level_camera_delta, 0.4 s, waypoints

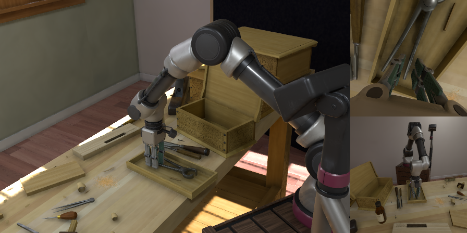R -109 804 1267, -3 100 2, -53 0 -85, 26. Camera 831, -2 44 90, 100 4 0

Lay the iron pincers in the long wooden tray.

R501470499500500501510
